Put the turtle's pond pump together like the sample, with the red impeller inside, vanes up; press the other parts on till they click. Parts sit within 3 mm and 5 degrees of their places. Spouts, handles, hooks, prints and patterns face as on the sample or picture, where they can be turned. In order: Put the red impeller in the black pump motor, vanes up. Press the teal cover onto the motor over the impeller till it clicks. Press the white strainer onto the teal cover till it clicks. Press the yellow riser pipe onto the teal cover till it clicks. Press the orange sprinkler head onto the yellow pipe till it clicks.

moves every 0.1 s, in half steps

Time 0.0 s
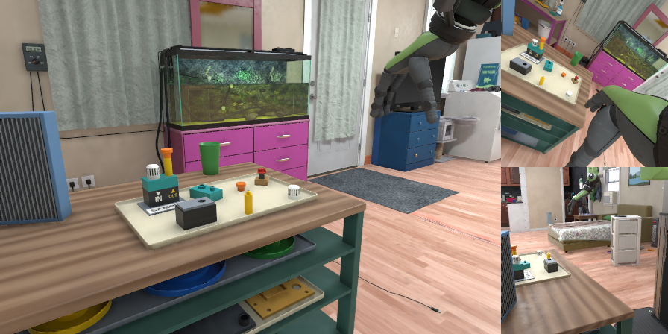C515 R566513394500600500458500591096t515488623i521606624m504606625r487607622e616403375

hold
Rm500498500
Ri498500500m500481499r500489501
Ri496500500m500456485r500458494
Ri495500500m502444462r502436467
Rm502457456r503448447
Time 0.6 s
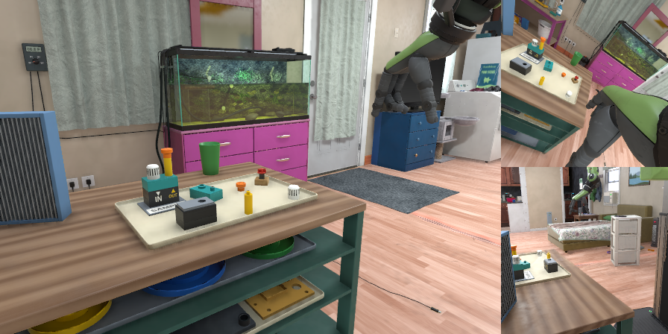C515 R566513394500600500458500591076t515488623i517605624m505553601r488551604e616403375

Ri498500500m502481468r502476456
Rr501496478
Rm500499494r500499493
Rm500500495r500500495
B503500505
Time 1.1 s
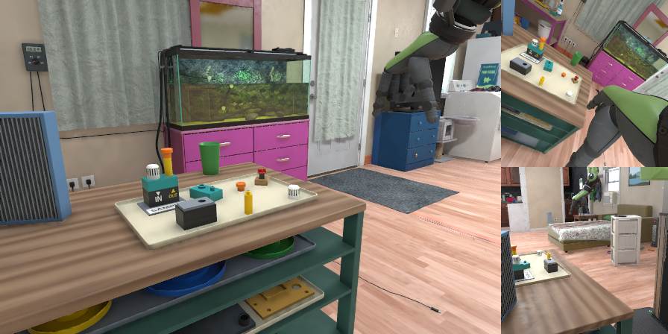C515 R566513394500600500458500591072t515488623i516605624m506544575r490540567e616403375

B510500519
R498500501 B519501538
R494502506 B527501554
B532502563
R494502502 B534502567
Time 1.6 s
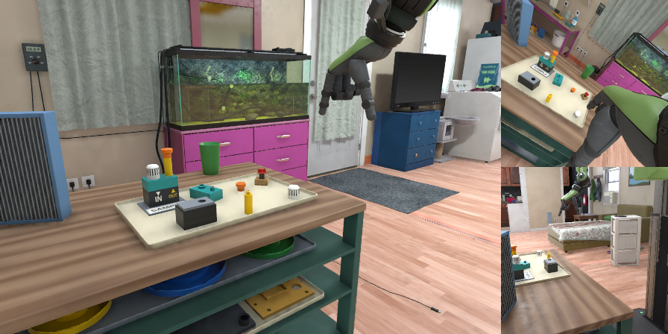C515 R539513406500600500443500582072t515488623i516605624m506544574r490540566e596403393

B532502565
B527502554
B520501540
R503498498 B511500521
hold
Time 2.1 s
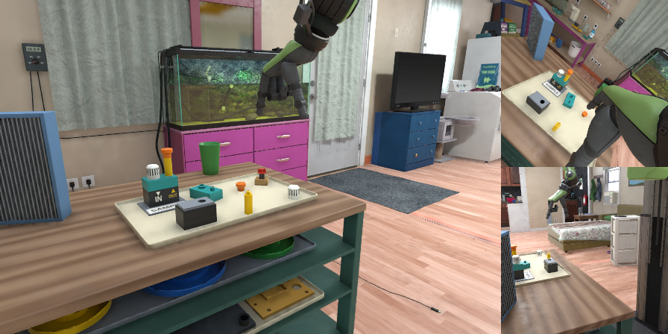C515 R513514413501600500432501573072t515488623i516605624m506544574r490540566e567403411

R508498497
hold
hold
hold
R519500518507498503500t500505501i499496501
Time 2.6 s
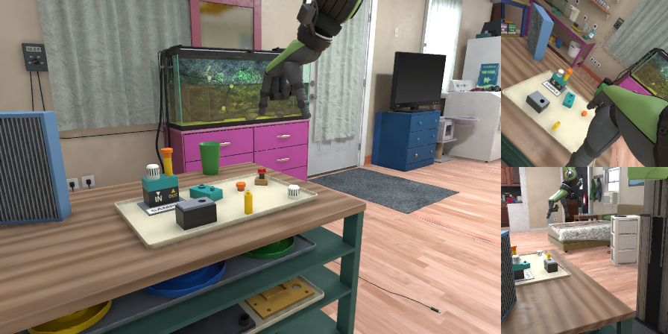C515 R515513413500600500431500573072t515488623i516605624m506544574r490540566e568403411

R544500533517498508500t500512501i499489501
R558502541521498510500t500512501i500489501
R552508542523498509500t500513500i500487500
R538514542524500508500t500512500i500487500
R527522540528502506500t500513500i500487500
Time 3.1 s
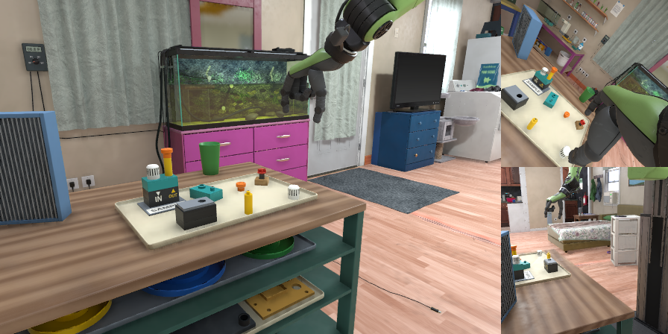C515 R526515425492598520432480570043t515507624i515586625m506544574r490540566e606428397

R519528540529502504500t500508500i500493500m500500499r500500499
R513534544529504500500t500503500m501500500
R502542549528506496500t500504500i500494500
R487548557526508492500t500501500i500498500
R471556568522508486500t500506500i500493500
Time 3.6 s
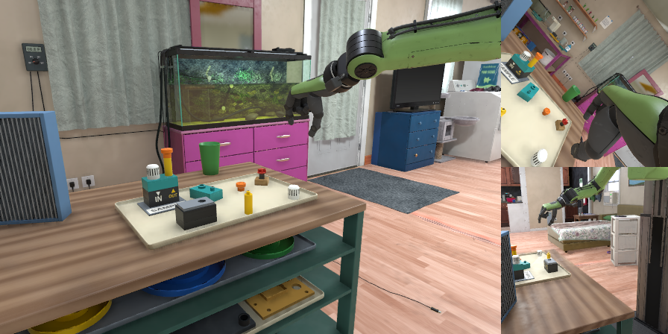C515 R527525439496590543434466567032t515514624i515578625m507544574r490540566e613474371

R458562578517508479500t499500500i500502500m499500500r500500501
R451560581511506476500t500499500
R453550577504502478500t500498500
R471530550503500486500
R492510520501500494500
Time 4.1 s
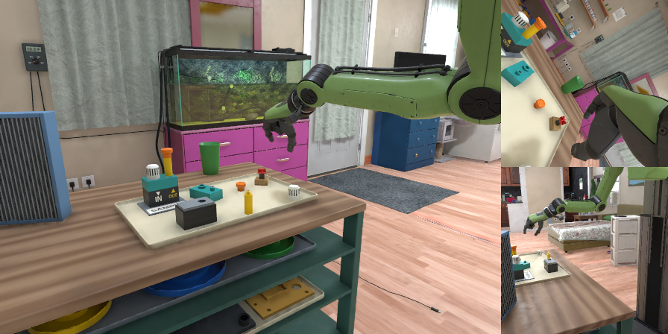C515 R518538455512587549431472567032t515514624i515579625m506544574r490540566e583501366

R504498502
hold
hold
hold
R488514522500500493500
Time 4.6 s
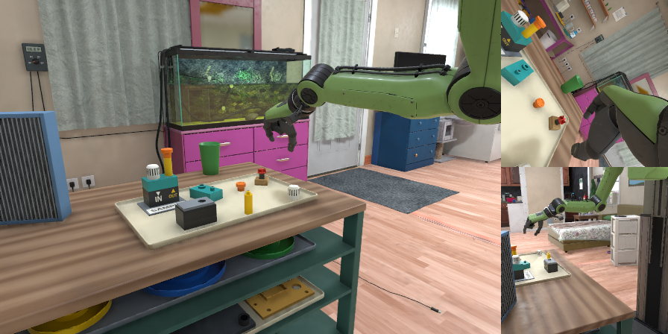C515 R518538456513586549431472567032t515514624i515579625m506544574r490540566e583501366

R475526545498500487500
R461538564497498481500
R455544573494496477500
R455548573492494477500
R459546565491494479500
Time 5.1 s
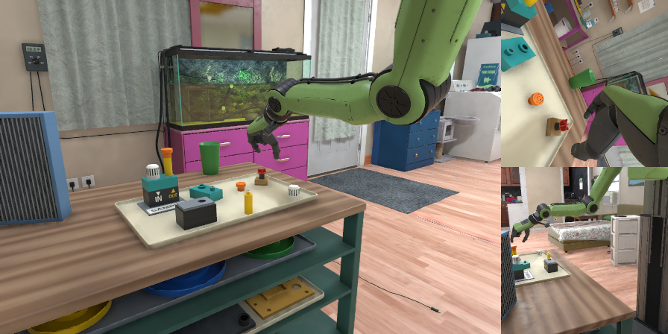C515 R509549473527585545426489566032t515514624i515579625m506544574r490540566e559502375

R472546545493494486500
R484542523496494491500
R496528508
hold
hold
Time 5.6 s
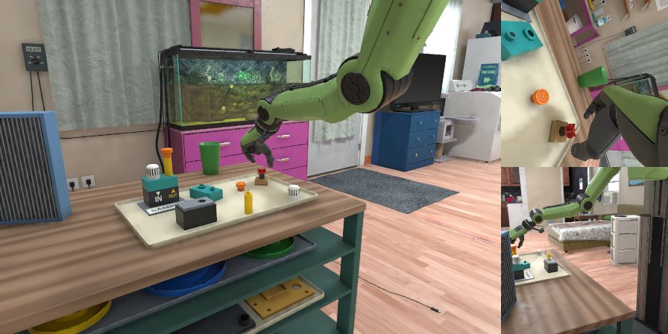C515 R506556477531585544423495563032t515514624i515579625m506544574r490540566e547498381

hold
R502514499t500505500i500496500
R503528501501500502500t500506500i500495500
R503536501501498502500i500495500
R502536499500498500500t500504500i500495500
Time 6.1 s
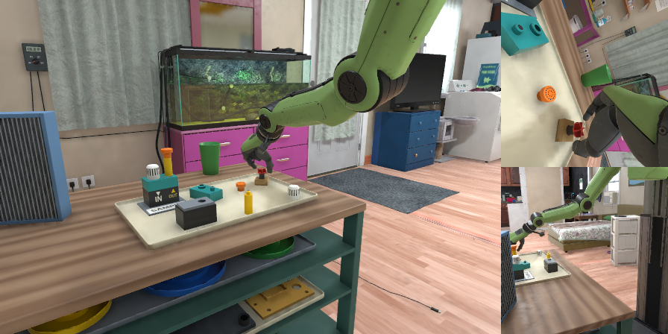C515 R506561477529585544422494563025t515519624i515575625m506544574r490540566e546498382

R502532499t500504500i500495500
R500522500500498500500t500504500i500495500
R498512501t500504500i500495500
R499504498t500504500i500495500
Rt500504500i500495500
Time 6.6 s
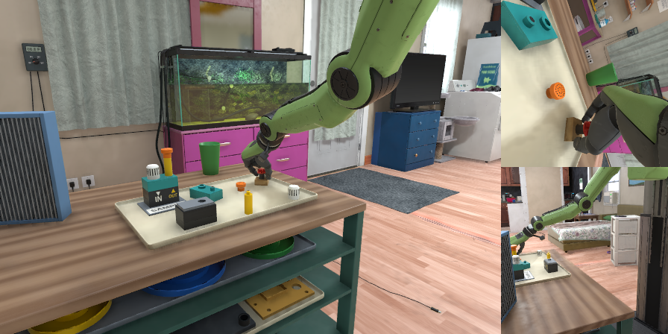C515 R506565477529585544422494562016t515525625i515568625m506544574r490540566e544497383

Rt500505500i500495500
Rt500505500i500495500
Rt500505500i500495500
Rt500504500i500495500
Rt500505500i500495500
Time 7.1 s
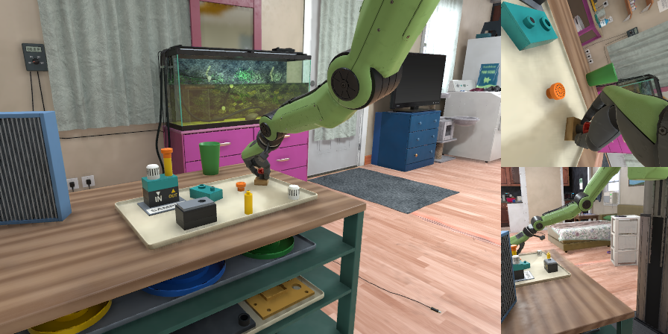C515 R506565477529585544422494562007t515531625i516562626m506544574r490540566e544497383

Rt500502499i500498499
Rt500508497i501493497m500500499r500500498
Rt501514495i502487495m500500497r500500497
Rt502518494i503484494
Rm500500497r500500497
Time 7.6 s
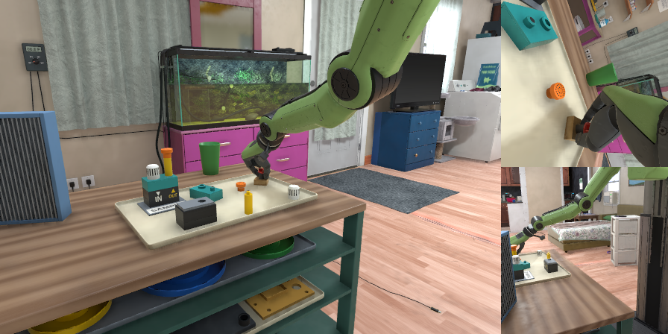C515 R506565477529585544422494562005t515532624i516560625m506544572r490540564e544497383

Rm500500497r500500497
Rm500500497
Rm500500497r500500497
R500498500
R500482500m500500497r500501497
R498462497500502500500
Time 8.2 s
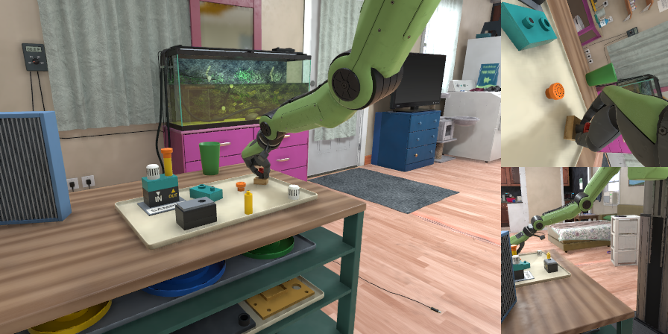C515 R506564477529585544422494562004t515532624i516559625m506544567r490540559e544497382

R489446483498502501500
R477440462497500502500m500500497r500501498
R462454436495496503500
R452474417492494503500
R446486408491492504500i502486495m500501499r500501499
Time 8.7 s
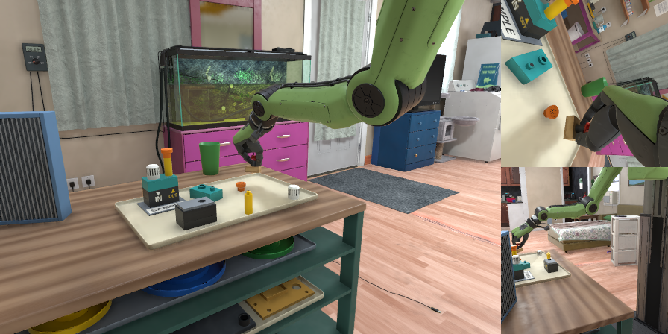C515 R499553465527587542421495561004t515532624i516559625m506544564r490542556e550503374

R446486408490490507500
R447486406490490507500
R449486405490490507500
R449488405490490507500
R449488405488490508500
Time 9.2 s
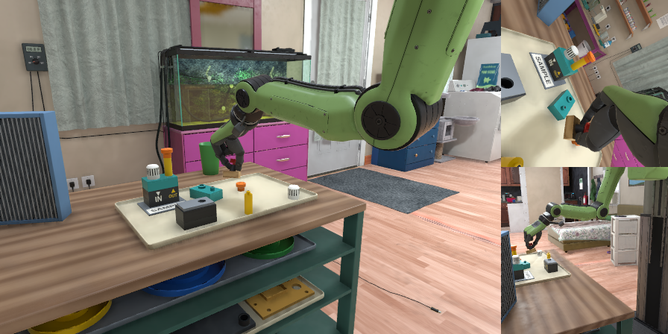C515 R486549441518591536416495554005t515532624i517559625m506545563r490543556e548510359

R449488405488490508500
R450490406487490509500
R453498411487492509500
R457508421488492508500
R472524447492494506500
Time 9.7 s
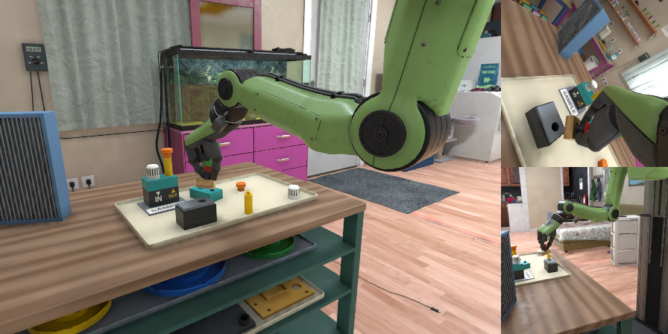C515 R473548417509596527412494548005t515532624i517559625m506545563r490543556e542513344

R485534474
R494526492
hold
R500504500
hold
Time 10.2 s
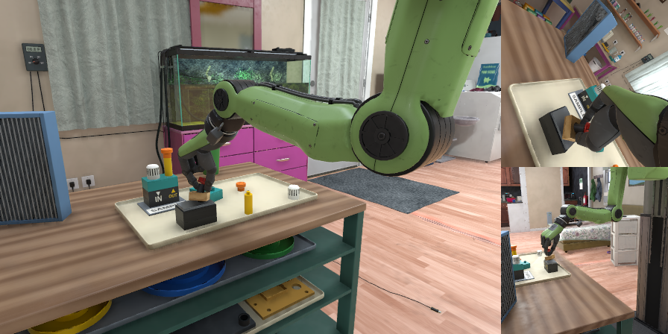C515 R471553414507596526412494547005t515532624i517559625m506545563r490543556e541513341

hold
Rt503516495
R500498500
R501482502
R504466509
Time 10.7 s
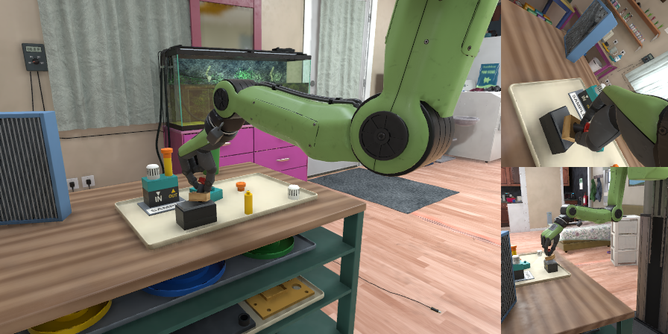C515 R472552414508596525412495547004t516533624i517559625m506545563r490543556e541513341

R516464535505504497500
R532476563508506494500
R543494582512508492500
R548506593513510491500
R551512595512510492500
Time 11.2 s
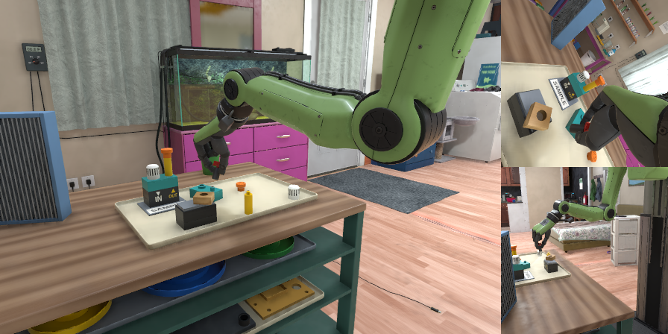C515 R480547430514594532414495551004t516534624i517559625m506545563r490543556e545511353

R550512597512510492500
R551512595512510492500
R553512597512510492500
R553516597510510493500
R553518594510510493500
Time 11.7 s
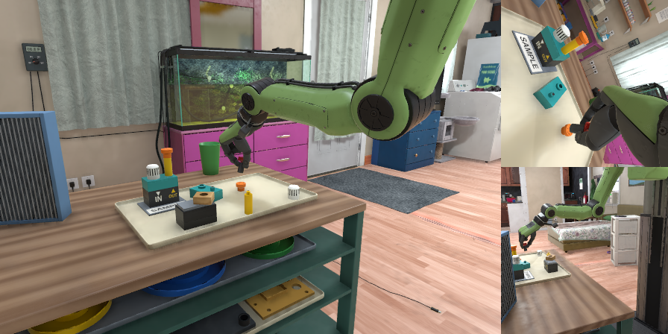C515 R493551456524589539419496559003t516534624i517559625m506545563r490543556e549506368

R555520593510508493500
R553524590508508494500
R544538574507506496500
R533548553
R519550528503500498500
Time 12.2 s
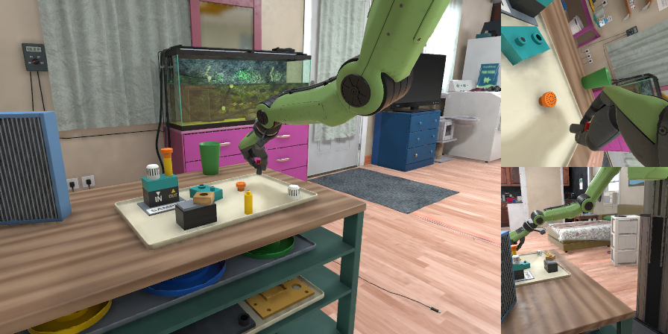C515 R505560476530585543423496563003t516534624i517559625m506545563r490543556e546498381

R507538510502498499500
R501522497
hold
R499502498
hold
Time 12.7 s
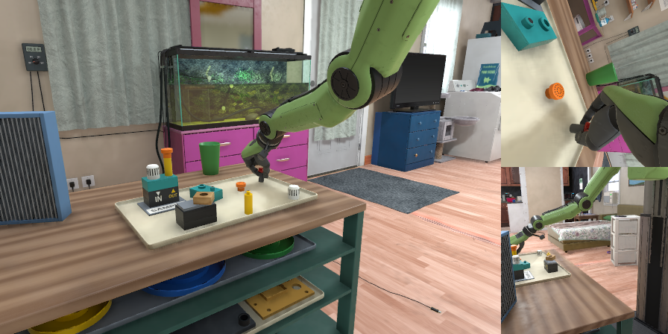C515 R506565477530585543422496562003t516534624i517559625m506545563r490543556e544496383

hold
Rt501511496i501489496
Rt500504499i500496499
Rt500499500i500501500
Rt500498500i500502500
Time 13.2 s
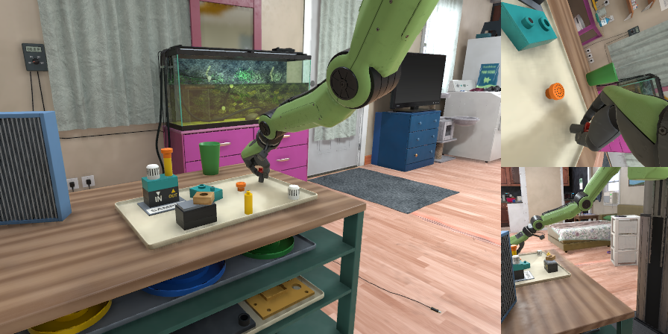C515 R506565477530585543422496562005t516533624i516561625m506545563r490543556e543496383

hold
hold
hold
hold
Rt499503501i499497501m500498511r500497510
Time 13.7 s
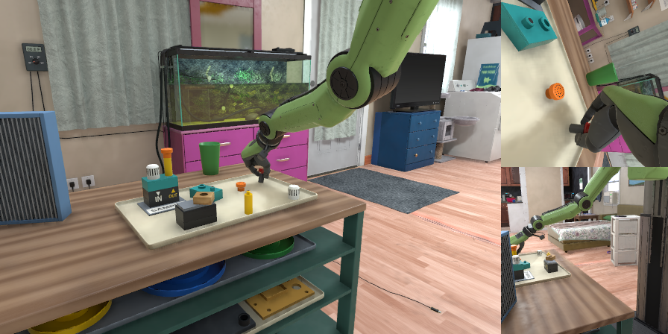C515 R506565477530585543422496562007t516531624i516562625m506545563r490543556e543496383

hold
Rt499504500i500496500
Rm500501503
Rt501509497i502491497m500501499r500501499
Rt501514495i502486495m500500497r500500497
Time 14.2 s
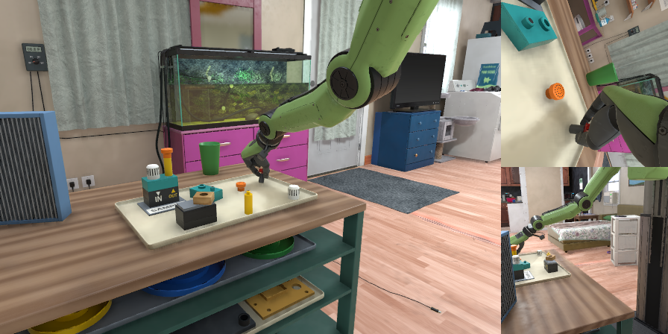C515 R506565477530585543422496562004t515533625i516560626m506544573r490540565e543496383

Rt501515495i502485494
Rt501509497i501491497m500500497r500500497
R500490500t501507498i501494498m500500497r500500497
R501474497m500500497
R496466483503496498500m500500497r500501497
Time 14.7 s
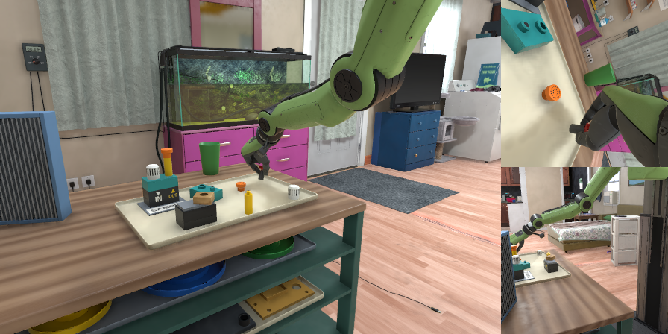C515 R506562477530585544422496563004t515533624i516560625m506544569r490540560e545497382

R490468459506488494500m500500497r500501497
R483478435506480491500
R479488418508474490500t501508498i501492498m500500497r500501498
R477498407509470489500t501510497i501491497
R476504403509468489500t502511496i502489496m500501497r500501499
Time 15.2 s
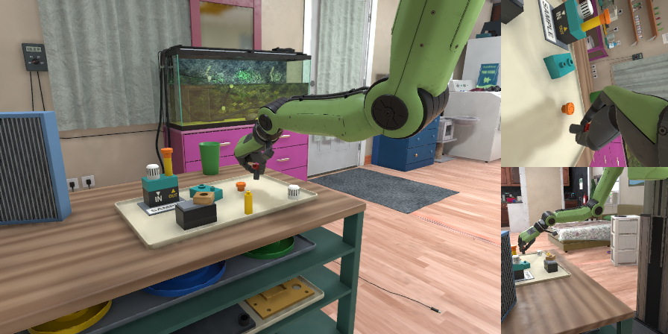C515 R501558458526579556410499544004t515533624i516560625m507544565r490542557e555506368

R478514413511470491500t502513496i502487496r500501499
R482528430507476493500t502515495i503486495
R488536457504484495500t501513496i502488496r500501499
R494536480t501507498i501493498
R497528495i500494498
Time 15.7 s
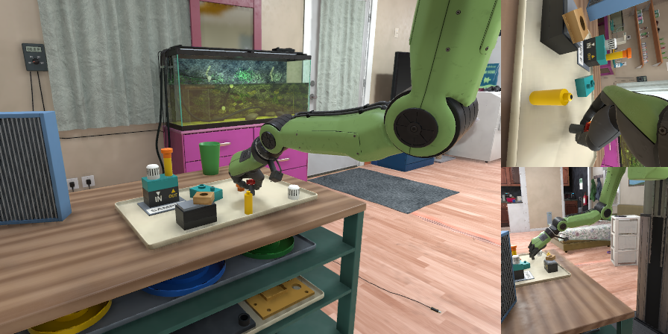C515 R498565446521575563405502530004t516533624i516560625m507545563r490543556e558511356

R499514498
Rr500500501
hold
hold
R500502500506496501500
R500504500508494502500
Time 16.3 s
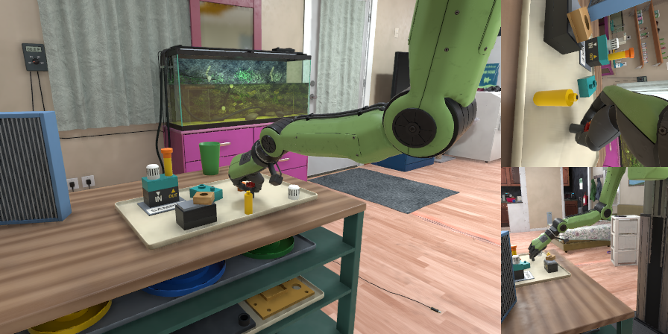C515 R498566446520574564404501529004t516533624i516560625m507545563r490543557e557511356

R500504500511492502500
R500502500511492502500
R502504499510492501500
R502504499510494501500
R500502500506496501500
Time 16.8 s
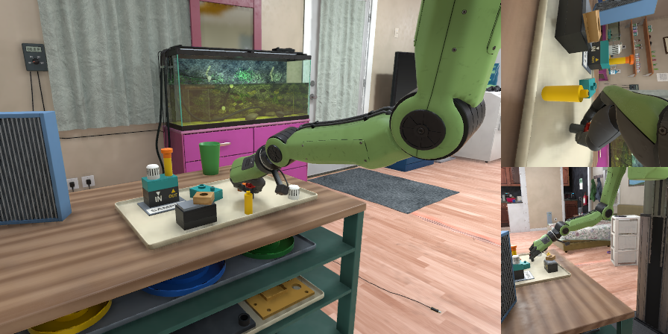C515 R498566446515568572403497523004t516533624i516560625m507545563r490543557e559511354

R500502500503498501500
Ri501493498
Rt500506499
Rt500505499i501495498
R499500498t500502500i500498500
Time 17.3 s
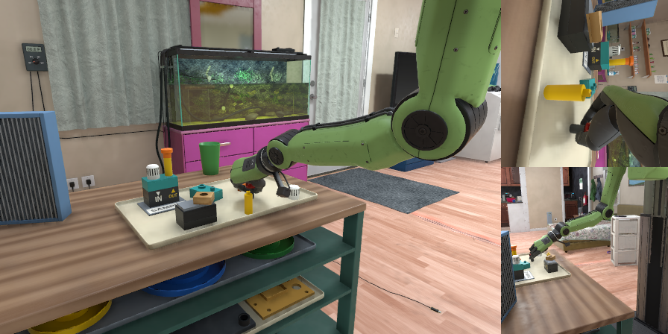C515 R498567446514567573402497522004t515533624i516560625m507545563r490543557e559511354

Rt500499500i500501500
Rt501498500i500502500
R498498501t501497500i500503500
Rt501496500i500505500
Rt499488500i499512500m500499505r500498504
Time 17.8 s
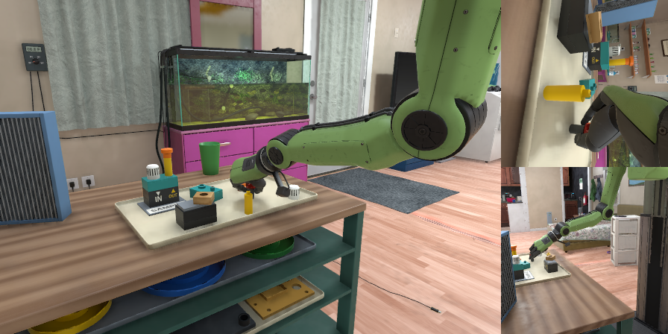C515 R498566446514567573402497522009t516530624i516564626m507545563r490543557e559511354

Rt499481500i499519500m500499504r500497506
R500496500t499481500i499518500m500498508r500497507
R500482500i500512500m500500506r500499505
R499464498m500500506r500500503
R497442495500502500500r500500502
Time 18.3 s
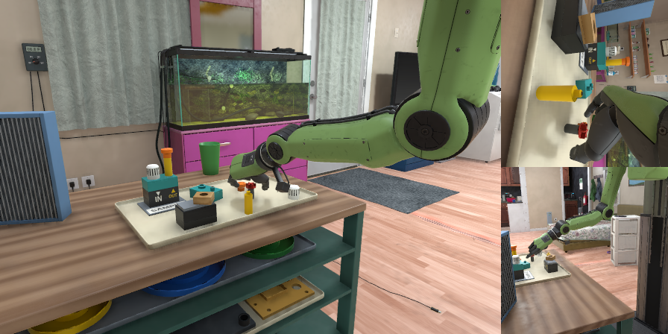C515 R497563446514567573403497522040t515509624i515585626m507543572r490540565e560511354

R491430487497502499500
R475438462496498501500
R455456436493494500500
R444472422488492501500
R442476421488492501500
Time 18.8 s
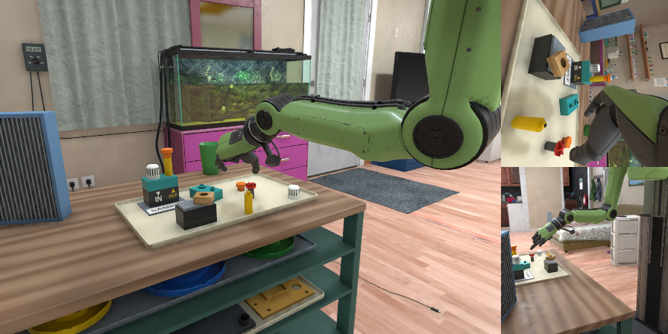C515 R489549434512571569402498520041t515508624i515585626m507543574r490540566e558513346

R441480419489490502500
R443484418488490503500m500500501
R444490420487490502500
R447496427487490502500
R462516451
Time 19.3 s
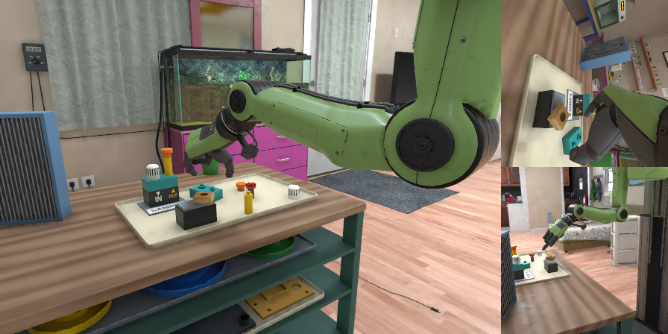C515 R475546414505578562401498511041t515508624i515585626m507543575r490540566e547514332

R480532477496496501500
R493528493
hold
R499502498
hold
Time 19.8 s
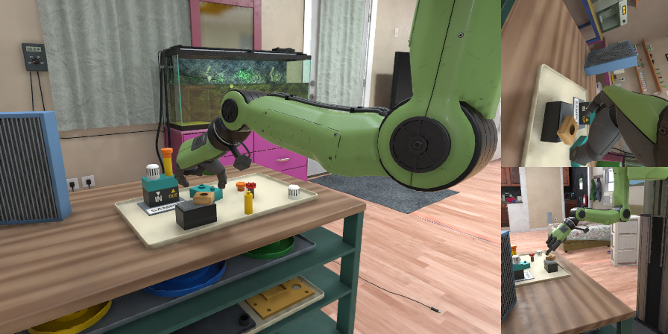C515 R472551411504579561400498510041t515508624i515585626m507543575r490540566e545514330

hold
hold
hold
R501500502
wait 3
R501514502499502503500t500504500i500496500
R501528502499504503500
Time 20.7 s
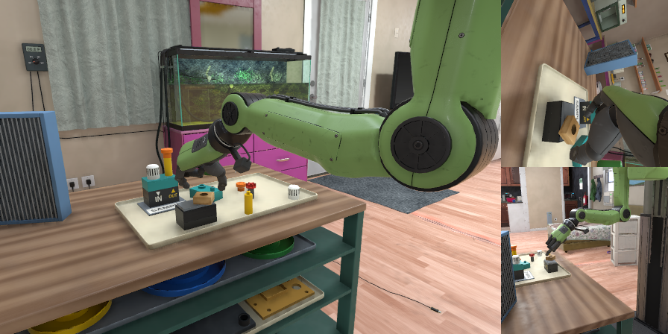C515 R473553411504580560401497511039t515510624i515583626m507543575r490540566e545514330

R501534502t500504500i500496500
R500528500t500504500i500496500
R500516500i500495500
Rt500503500i500495500
Rt500504500i500494500
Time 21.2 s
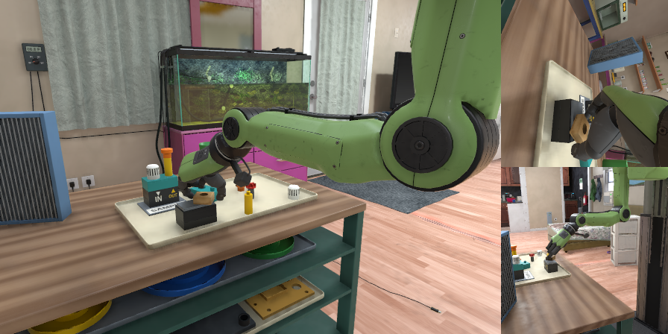C515 R473557411504580560401497511030t515515624i515576626m507543575r490540566e546514330

Rt500504500i500494500
Rt500504500i500494500
Rt500504500i500494500
Rt500504500i500494500
Rt500501500i500498500
Rt501505499i501494498m500500499
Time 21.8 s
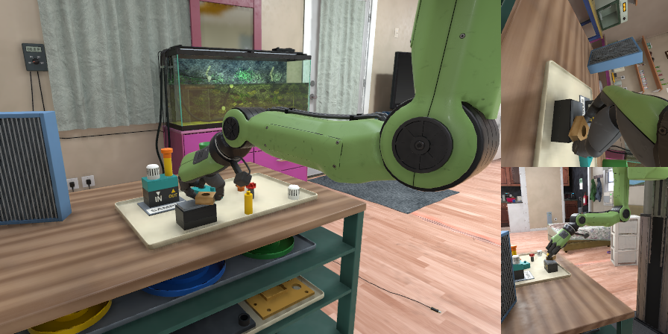C515 R473557411504580560401497511023t515518625i515570626m507543575r490540566e546514330

Rt501510498i502489497m500500497r500500497
Rt501514497i502486496
Ri501488497m500500497
R500496500i501487497m500500497r500500497
R501480502m500500497
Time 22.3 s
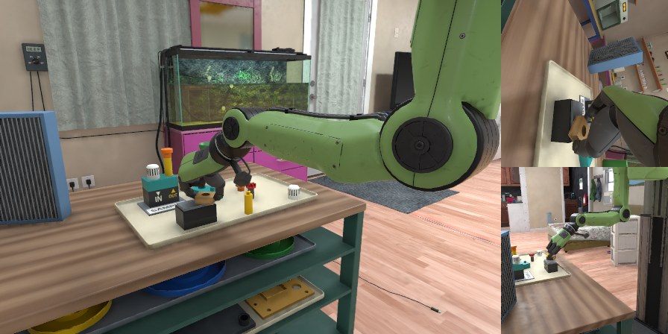C515 R473557411504580560401497511021t515520624i515568625m507543571r490540562e546514330

R504464509500502500500m500500497r500500497
R517464537503506501500
R530472567504510499500m500500497r500501497
R538484590506514498500
R540494600506516498500t500513498m500500497r500501498
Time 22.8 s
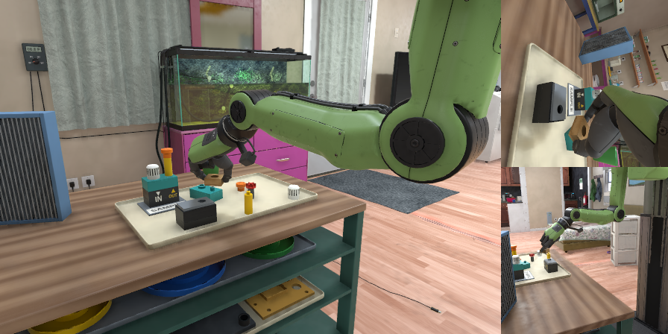C515 R478550423508578562402496518021t515520624i515568625m507544566r490541558e549514340

R543500604506516498500
R543500604505516497500m500501498r500501499
R544506603503516498500
R546512602504516499500
R550520597504516499500m500501499r500501499
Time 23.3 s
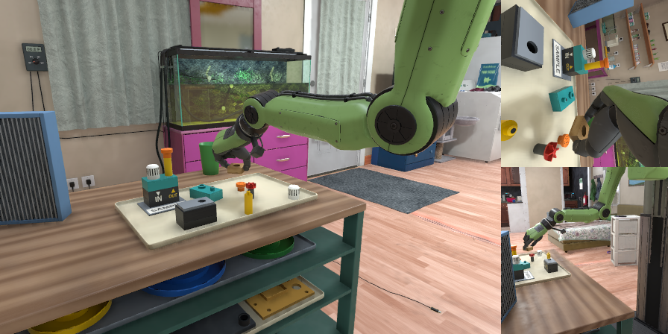C515 R490551450519575563405497532022t515520624i515568625m507544564r490542557e552510360

R551524595504516499500
R552532593504514499500
R551540588504514499500
R544548574503510501500
R534552554502508499500
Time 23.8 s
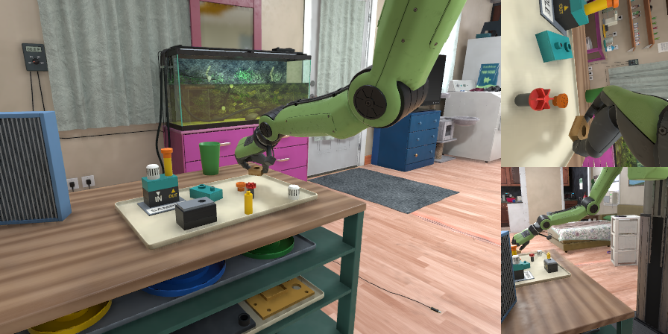C515 R503561473526573562410496543022t515520624i515568625m507545563r490543556e549502375

R520550527
R508540509500500500500
R502524499
hold
hold
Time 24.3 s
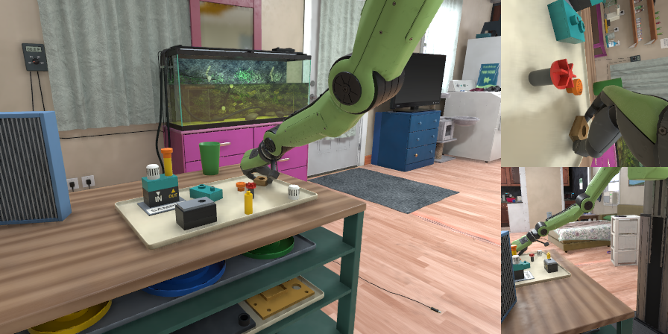C515 R505569477527573562410496544022t515520624i515568625m507545563r490543556e544498380

R499500498
hold
hold
hold
R499500498
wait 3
Rt501507499i501493499
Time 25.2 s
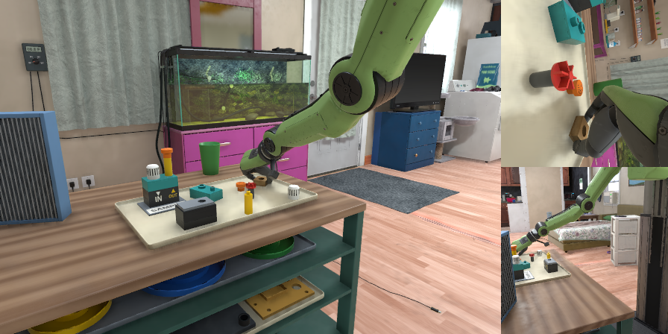C515 R505569476527573562410496544022t514520624i515568625m507545563r490543556e544499380

Rt501500500i500499500
Rt500498500i500501500
Rt500497500i500503500
Rt500497500i500504500
Rt500493500i500510500m500499503r500499502
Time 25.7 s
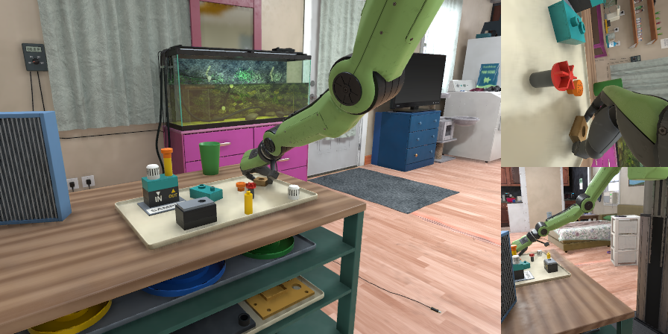C515 R505569476527573562410496544027t515517624i515572626m507545563r490543556e544499380

Ri500511500m500498507r500499505
Rt500496500m500498507r500499505
Rm500499507r500499506
Rr500499505
Rm499501503r500499504
